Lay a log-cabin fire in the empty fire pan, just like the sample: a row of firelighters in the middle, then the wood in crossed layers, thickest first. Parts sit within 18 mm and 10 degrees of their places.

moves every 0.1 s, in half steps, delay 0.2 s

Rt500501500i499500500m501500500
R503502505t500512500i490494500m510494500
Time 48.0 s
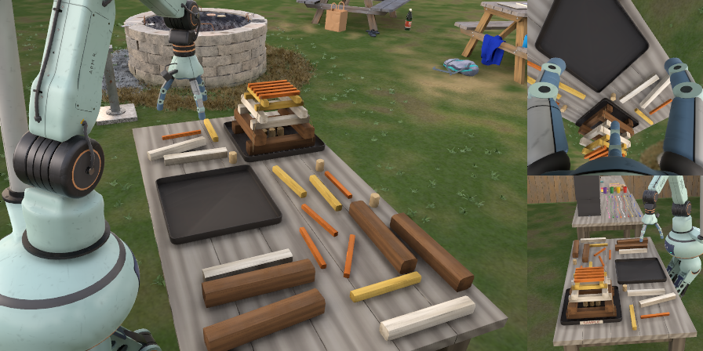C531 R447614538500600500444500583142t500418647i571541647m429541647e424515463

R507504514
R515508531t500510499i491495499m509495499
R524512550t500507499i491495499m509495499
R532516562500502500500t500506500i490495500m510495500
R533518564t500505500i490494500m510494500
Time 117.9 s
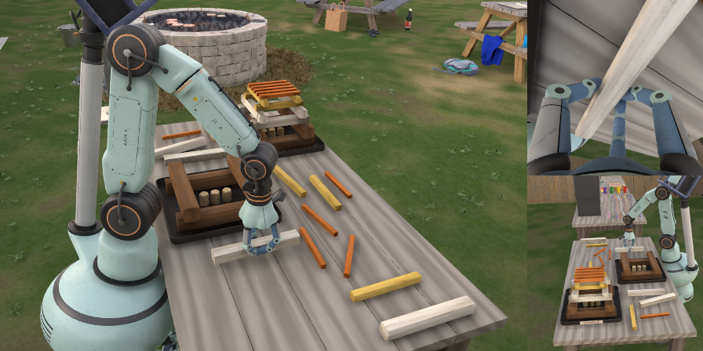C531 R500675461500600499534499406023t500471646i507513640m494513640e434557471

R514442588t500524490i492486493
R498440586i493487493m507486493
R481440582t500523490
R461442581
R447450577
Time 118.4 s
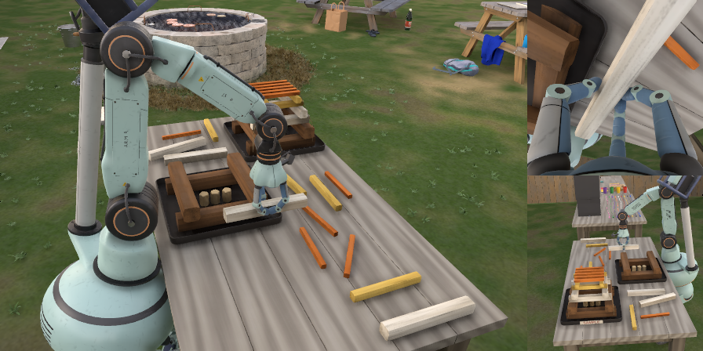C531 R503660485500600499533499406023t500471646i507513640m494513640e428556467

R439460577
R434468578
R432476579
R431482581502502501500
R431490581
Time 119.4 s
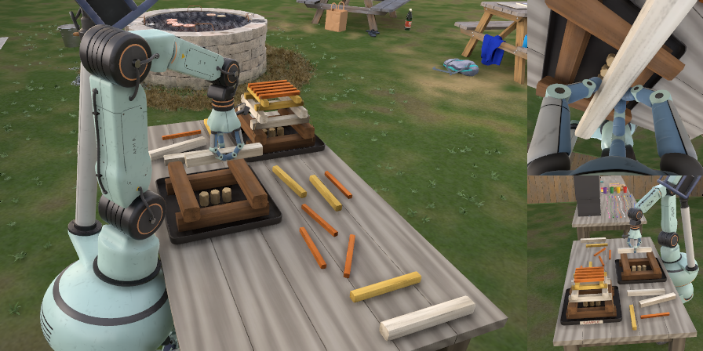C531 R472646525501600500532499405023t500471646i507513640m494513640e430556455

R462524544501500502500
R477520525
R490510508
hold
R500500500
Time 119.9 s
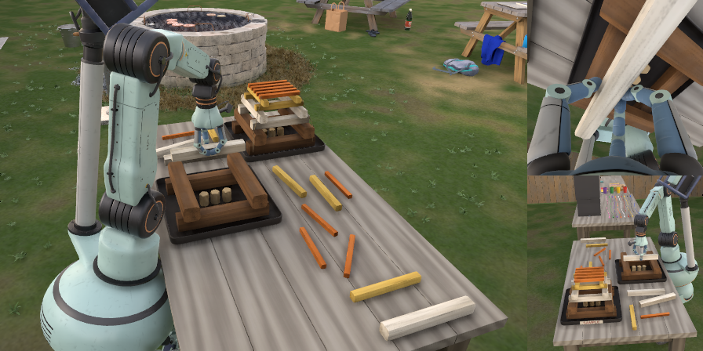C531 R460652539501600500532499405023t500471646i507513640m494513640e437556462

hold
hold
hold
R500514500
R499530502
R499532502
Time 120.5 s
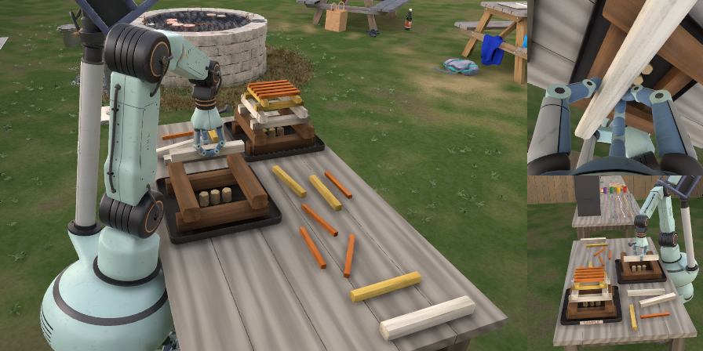C531 R459653540500600500532500405023t500471646i507513640m494513640e437556463

R500526500t500517494i495490495m505490495
R500518500t500506499i498497499m502496499
R500512500t500499500i501501500m499500500
R500508500t500497499i503502500m497502500
R501504498t500496499i504502500m496503500
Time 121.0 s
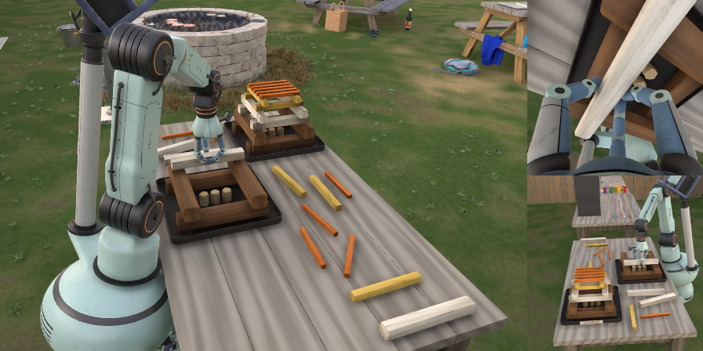C531 R459660540500600500532500405024t500469647i507513640m494513641e438557466

Rt500491500i518506504m482507504
R500500500t500494500i519504505m479505505
Rt500499500i516503504m483502504
Rt500503500i509501502m491500502
R500498500m496500501
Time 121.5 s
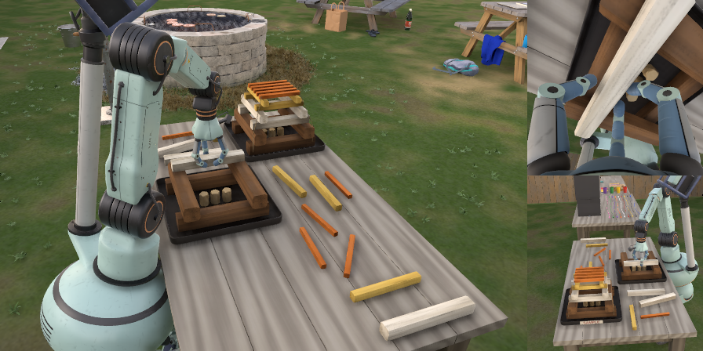C531 R459661540500600500532500405051t500461646i524518645m476519645e438557466

R500488500i503500501
R499476502m498500501
R497460510
R494452521t500498500i502501500m498500500
R486458546
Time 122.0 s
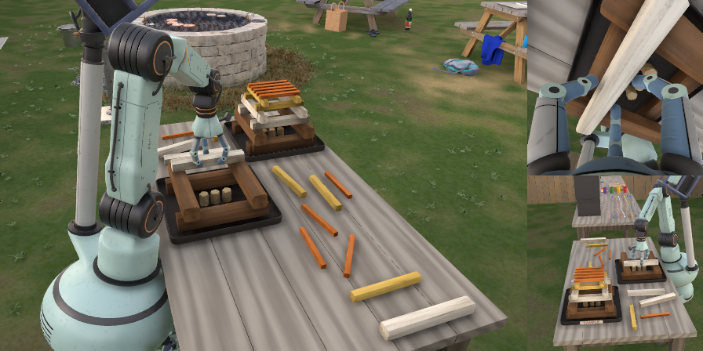C531 R459657540500600500532500405056t500464646i531518646m469519647e438557465

R478474571
R471496590
R469518597500502500500
R468534599
R466542599500502500500
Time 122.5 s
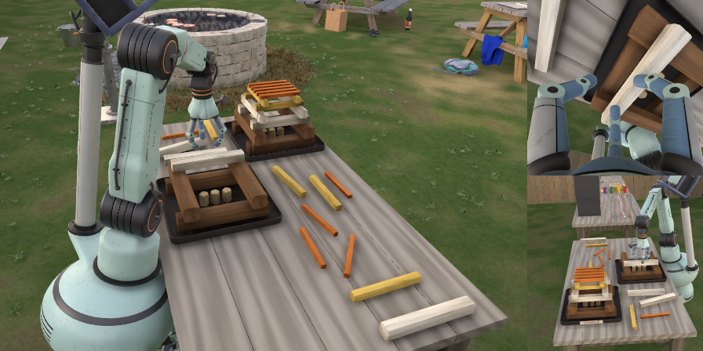C531 R455650554500600500532500405059t500462646i533519646m468519646e441558474

R468548593502502501500
R469554589502502501500
R470560577502502501500
R473560563502502501500
R484546539
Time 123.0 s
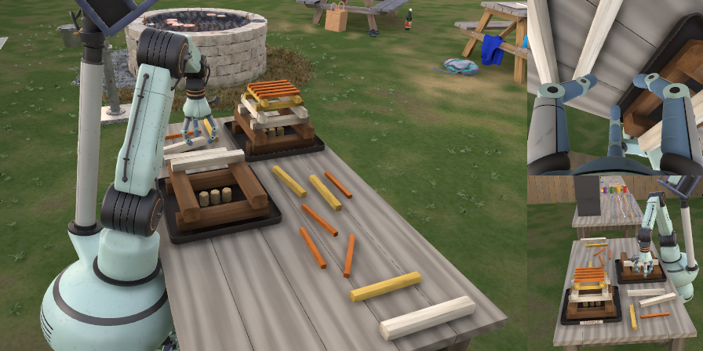C531 R445662582500600499530499405060t500462646i533519646m468519646e441569504

R491530520
R496514507
hold
hold
hold
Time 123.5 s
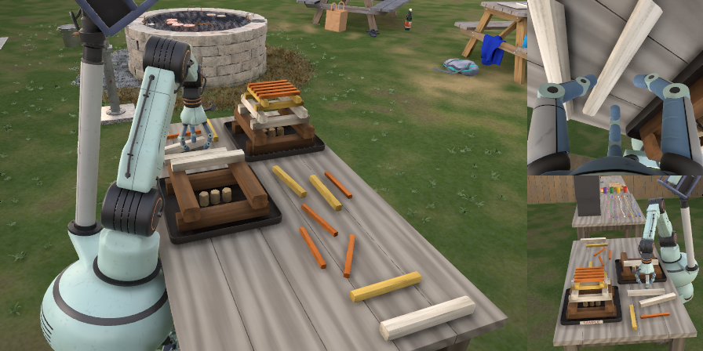C531 R442671590500600500530500405060t500462646i533519646m468519646e440573511

R502522501
R504544501
R504552501
R502546501t500506500i496497500m505497500
R500534500t500512500i490494500m510494500
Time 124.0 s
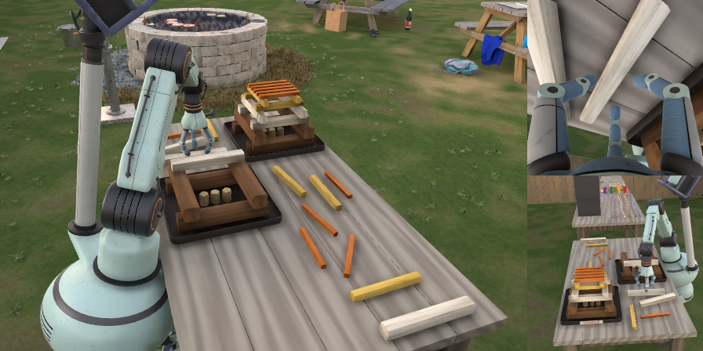C531 R442679590500600500530500405060t500462646i533519646m468519646e441575514

R498522499t500512500m510494500
Rt500501500i493496500m506497500
Rt500505497i494496497m506496497
Rt500516493i484489491m516488491
Rt500526488i476484484m525483483
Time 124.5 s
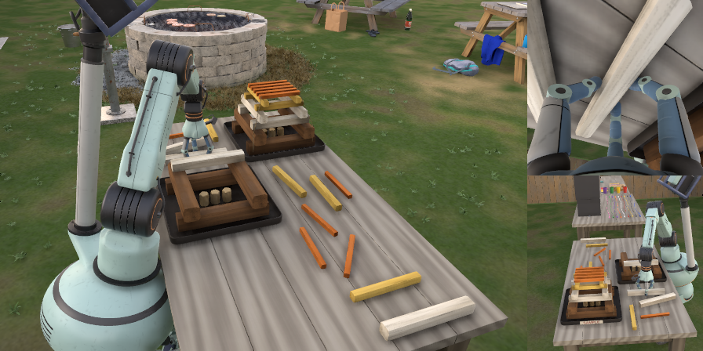C531 R442684590500600500530500405041t500469647i523514646m477515646e441577516

Ri480484487m521484486
R500490500t500530486i487484491m514483490
R503478497t500528488i487485491m513485491
R507464481
R514452460
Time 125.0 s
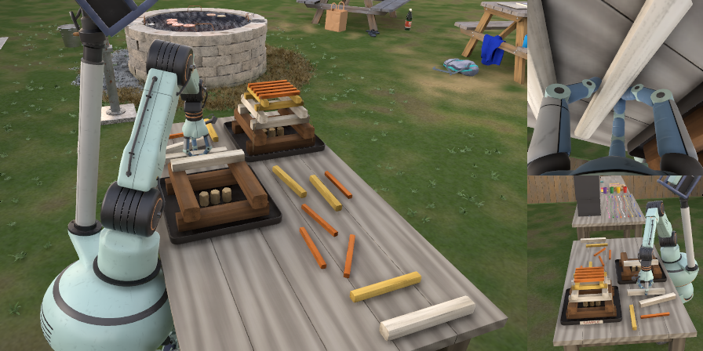C531 R442682590500600500530500405023t500471646i508513640m493513640e441576515

R519440441
R525430428t500526489i491486492m509485492
R526424422500498500500
R527424420t500524490i492486493m508486493
R527428418i493487493m507486493
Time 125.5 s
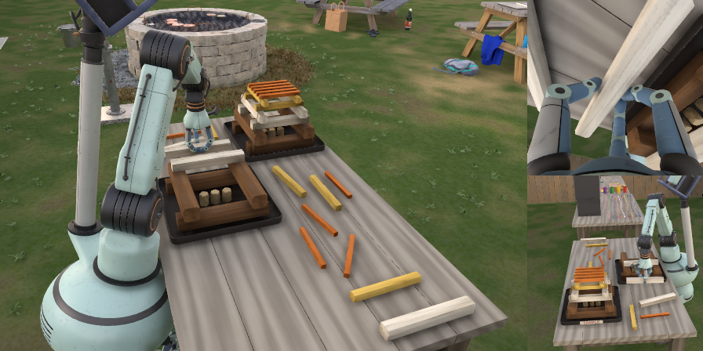C531 R448666574500600501530501405023t500471646i507513640m494513640e442565496

R530430417i493487494m506487494
R530436415t500523490
R531442411498498499500
R533454403i494488494
R535468397m505487494
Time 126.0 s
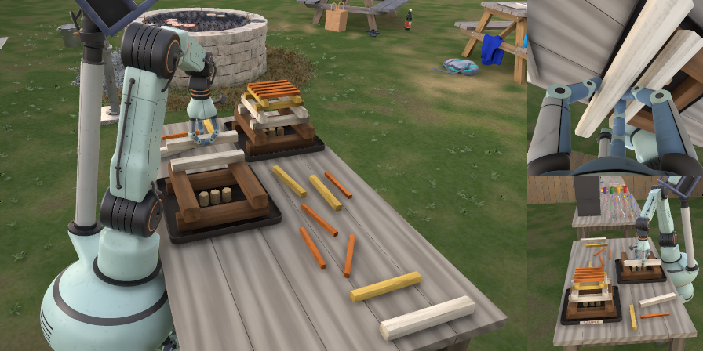C531 R454649554500600501531501405023t500471646i507513640m494513640e441558475

R537482396t500522491
R538494394
R538504394498498499500
R538512394
R534524401
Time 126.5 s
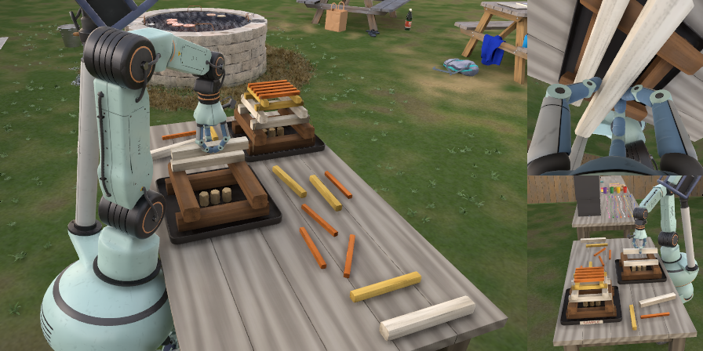C531 R465644523500600501532501405023t500471646i507513640m494513640e428556448

R531532411
R526532432
R515528456
R508518477
R504504493498500499500
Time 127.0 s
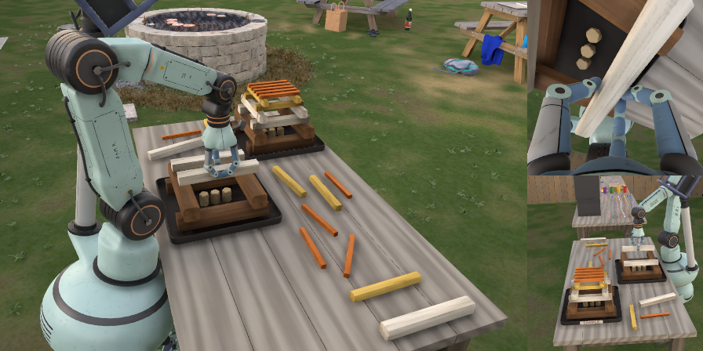C531 R472651504500600501532501405023t500471646i507513640m494513640e416556446

hold
hold
R500514500500498500500
R500530500
R500532500
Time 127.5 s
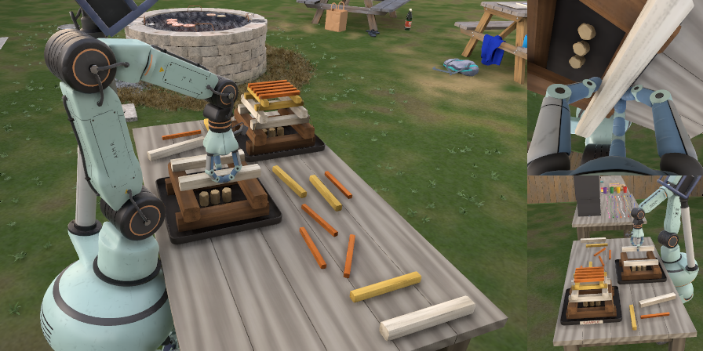C531 R472653502500600500533500406023t500471646i507513640m494513640e415556447

R500526500i494490495m506490495
R500518500t500516494i500493498m500493498
R500512500t500503498i513501504m487501504
R500508500t500494500i522506506m477506506
R500504500t500493500i523507506m476507506
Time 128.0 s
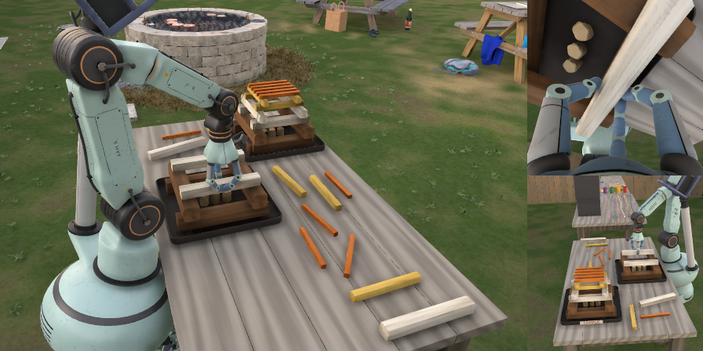C531 R473660502500600500533500406026t500471646i509514641m492514641e417556450

R500502500t500493501i519506503m480506503
Rt500497501i508501501m491501501
Rt500499500i502499500m498499500
Ri498498500m502498500
R500498500
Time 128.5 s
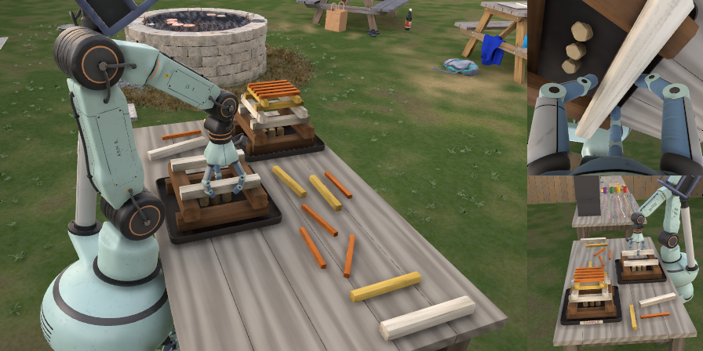C531 R473661502500600500533500406060t500463647i533519647m467519647e417556450

R500488500
R499474502t500499500i501500500m499500500
R497460510
R494450523
R487448550
R482450576
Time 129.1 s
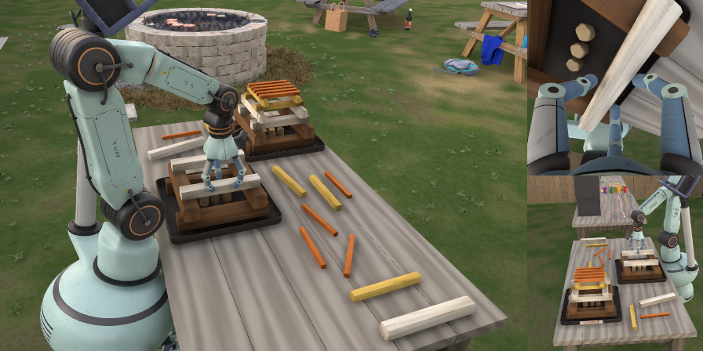C531 R472654504500600500533500406059t500463646i532518647m468518647e416556447

R480462594500498500500
R475476603500496500500
R474492609499494502500
R474506609501494502500
R472516608502492501500
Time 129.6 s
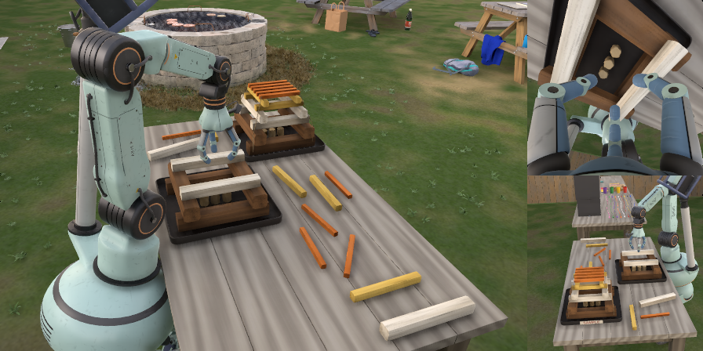C531 R467644526501600499535499406059t500462646i533518647m467518647e432556454

R473522605502490501500
R471528606502488501500
R469532604502490501500
R463532602502490501500
R462530600502490501500
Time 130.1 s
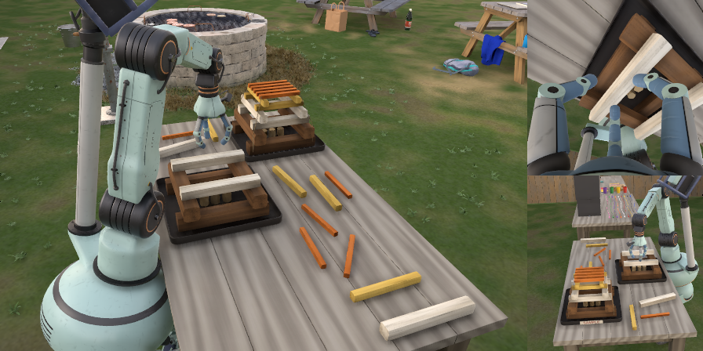C531 R459649555500600499543499410059t500462646i533518647m467518647e441559478

R456530598502490501500
R451530595502490501500
R443528591502490501500
R436528587502490501500
R431530581502490501500
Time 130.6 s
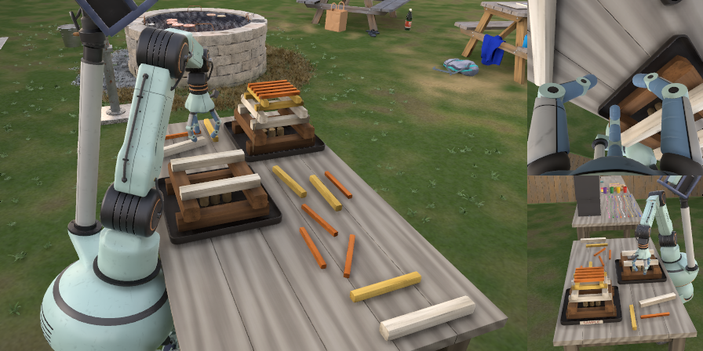C531 R446656582501600499551499414059t500462646i533518647m467518647e441568502

R429536575502490501500
R432544565501492502500
R438548554
R457542538502498501500
R473532524
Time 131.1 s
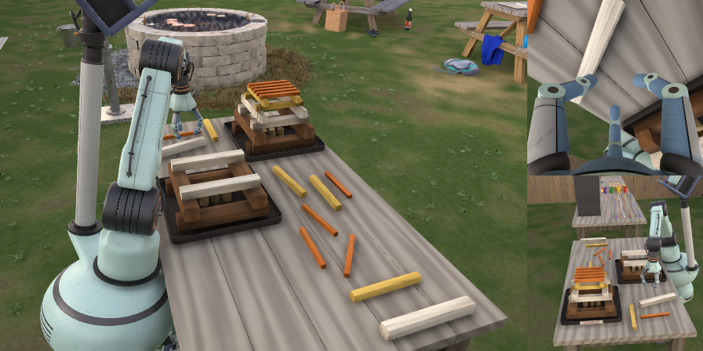C531 R428666602500600499558499419059t500462646i533518647m467518647e434580521

R487516511
hold
R500500500
hold
R500504500
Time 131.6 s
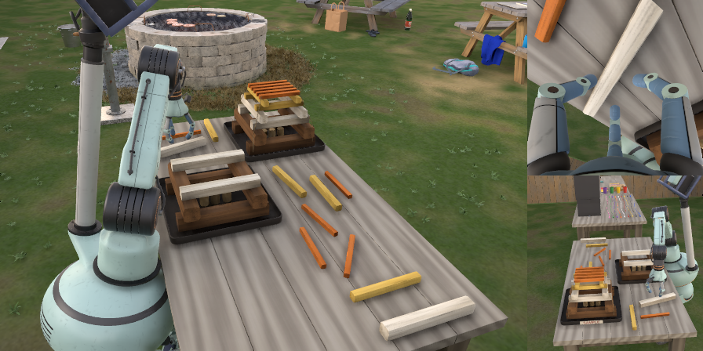C531 R422671606500600500559500419059t500462646i533518647m467518647e432583524

R501524498
R501544498
R501552498500498500500
R501546498t500506500i494497500m506497500
R500534500t500512500i489494500m511494500
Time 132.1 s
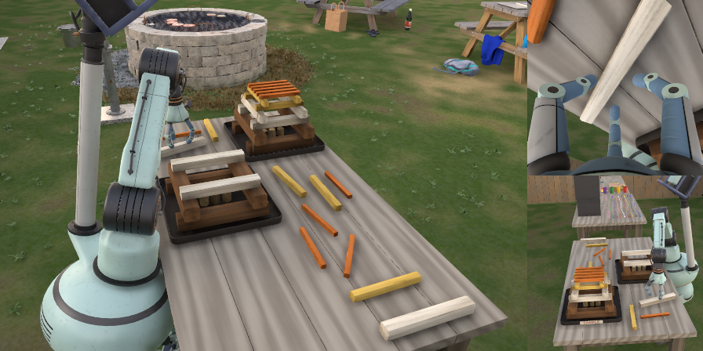C531 R422678606500600499559499419059t500462646i533518647m467518647e432584526

R500522500t500512500i489494500m511494500
R500510500t500501500i497499499m502499499
R500504500t500509496i489492494m511493494
R500502500t500519491i479485487m521486487
Rt500524488i475483484m525483484
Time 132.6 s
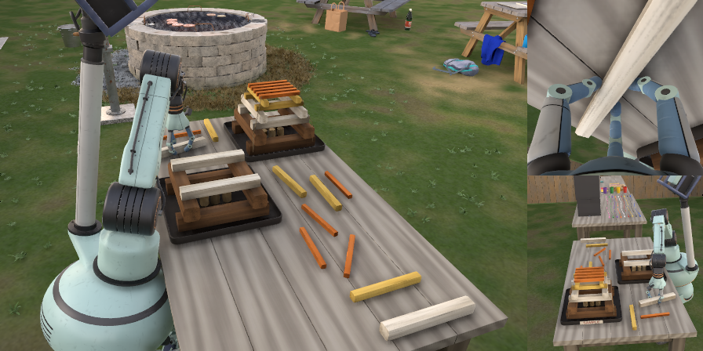C531 R422684606500600500559500419040t500470647i522514646m477515646e432586528

R500498500t500523489i481485487m519485488
R500490500t500529487i486484490m513484491
R502478499i492483493m508484493
R516466486t500527488i488484490m512485491
R532458471500496500500
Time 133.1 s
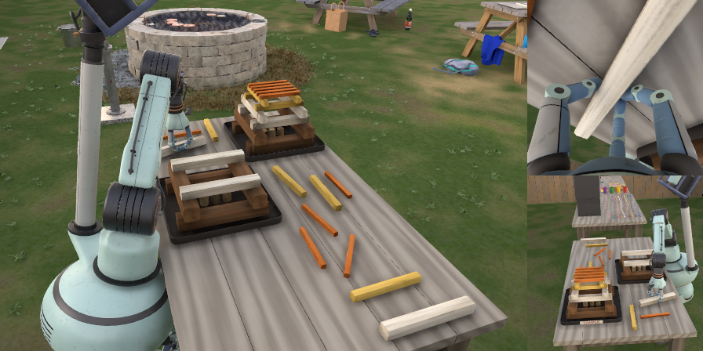C531 R423683606500600500559500419023t500471646i507513640m493513640e432586528

R546446458500488500500
R554436450500478500500t500526489i489485491m510485491
R557434447500470500500t500525489i490485491m509486491
R555438446500466500500
R553440446498464499500t500524490i491486492m508486493
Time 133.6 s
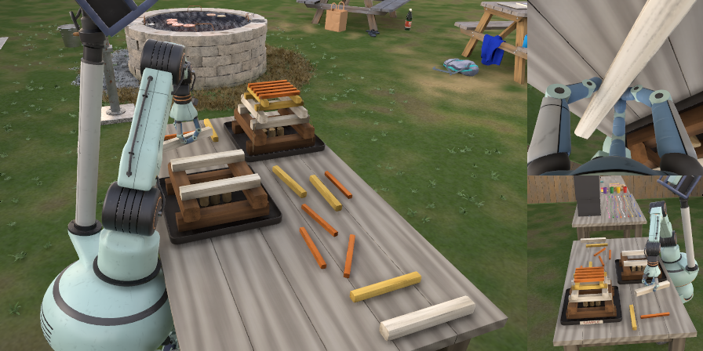C531 R435668595500600500571500429023t500471646i507513641m494513640e438574514

R553444448498462499500
R553446448498462499500
R551446447500464500500
R552448441500462500500
R553452439498462499500t500523490i492487493m507487493
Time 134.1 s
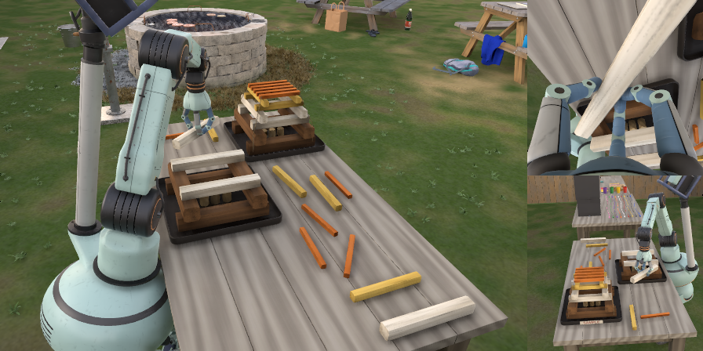C531 R449653580500600500590500457023t500471646i507513641m494513640e442566497

R552458435498462499500
R552462433498462499500
R553470429498462499500
R552476429500462500500
R552482427500464500500
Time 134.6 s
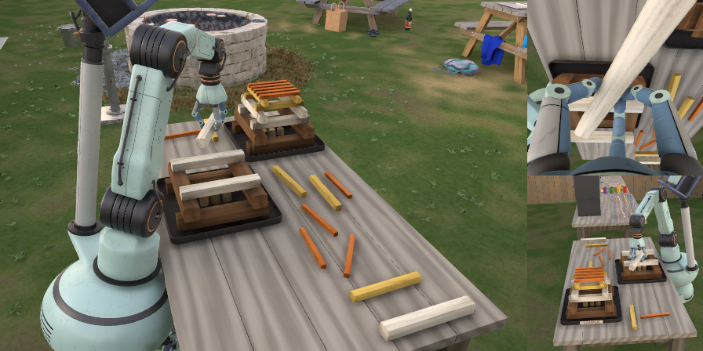C531 R463642562500600500600500492023t500471646i507513641m494513640e442560481

R555486423499462498500
R555494423499464498500
R558502420498466499500
R555512421498476499500
R547522431498484499500
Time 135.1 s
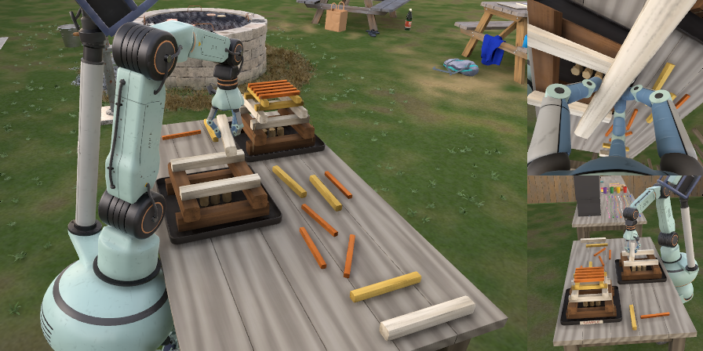C531 R478640542500600500597500525023t500471646i507513641m494513640e438557467

R533522453
R520518472
R509510488
hold
hold
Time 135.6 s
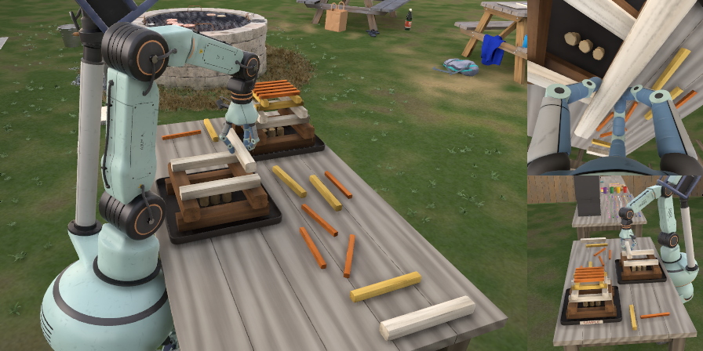C531 R486644530500600500595500532023t500471646i507513641m494513640e435556465

hold
R499514502500498500500
R499528504
R499532502
R499528502t500518494i493492495m505490495
R500518500t500506498i498496498m502497498
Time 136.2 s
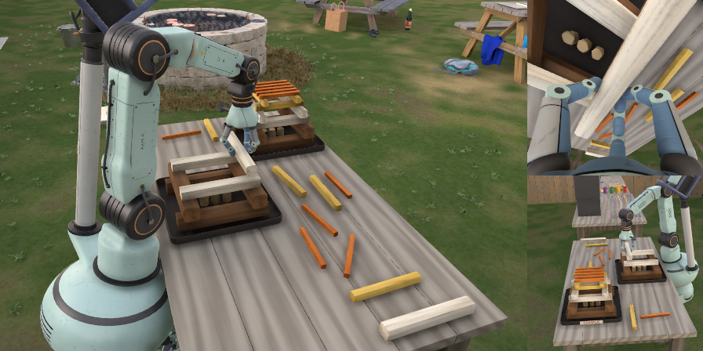C531 R486647531500600499594500533023t500471646i507513641m494513640e436556466

R500510500t500499500i501500500m499500500
R500506500t500497499i503501500m498501500
R500506500t500496500i504502501m496502501
Rt500491500i518507504m481507504
Ri521505505m478506505
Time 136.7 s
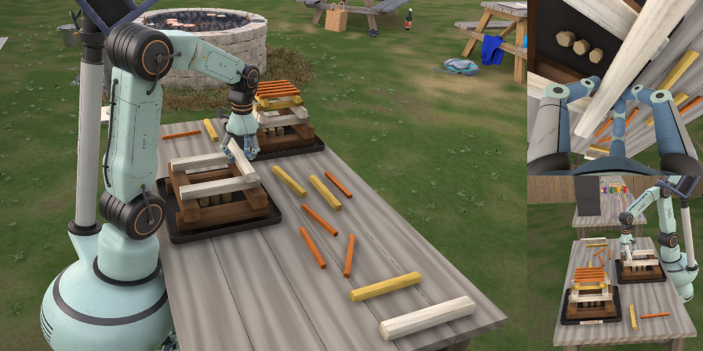C531 R486652531500600499594500533027t500467646i508514641m492514641e437557467

Rt500498500i517503504m483503504
Rt500503500m491500502
R500498500i504500501
R500488500
R501474498
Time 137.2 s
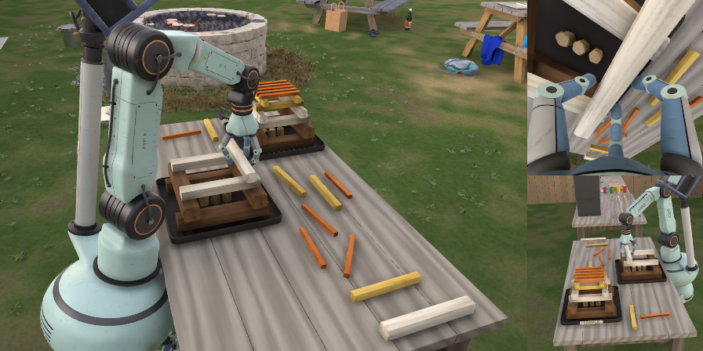C531 R486653531500600499594500533056t500462646i530519646m470518646e437557467

R503462488m499500500
R508456475t500499500i502501500m498501500
R523458452500496500500
R537462429500492500500
R549470416500486500500i501500500
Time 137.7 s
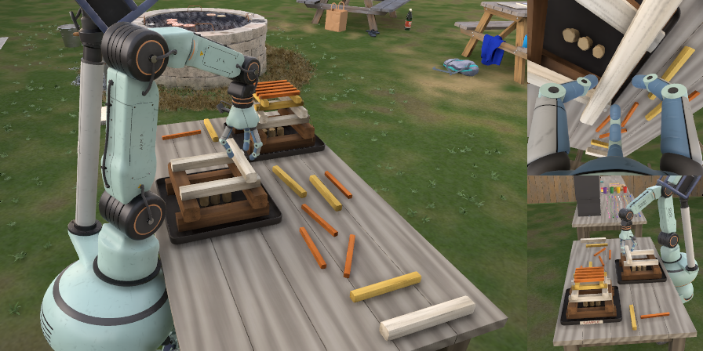C531 R487645528500600500594500533057t500463646i531519646m469518646e435556464

R556478413498480499500
R564490413496474501500
R568500414496468501500
R572508415496464499500
R571514419496464499500
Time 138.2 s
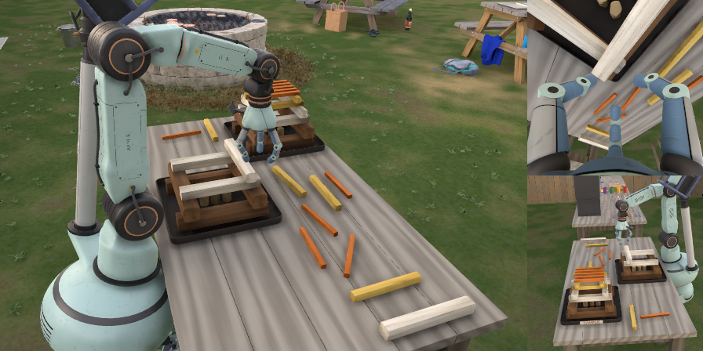C531 R502638505499600499587501550059t500462646i533519647m468519646e429556465

R574518422496464499500
R578522421496462499500
R578524421496462499500
R575524424496464499500
R575526424495464497500
